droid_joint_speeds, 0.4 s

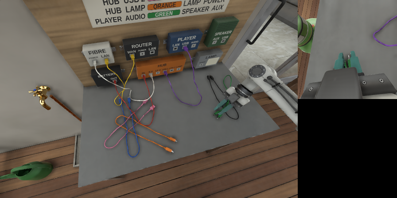R joints 85 54 -87 92 87 -99 -98, 699 -238 57, -15 52 -84, 96 28 0, 20. Torso joints 495. Base. Head -14 57. Camera 510 178 602, 53 -13 -84, -24 -97 0

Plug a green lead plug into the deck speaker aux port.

[0.02, -0.10, -0.08, -0.02, -0.10, 0.07, -0.03, 0.79, 0.000, 0.000, 0.000, 0.000, 0.00, 0.00]
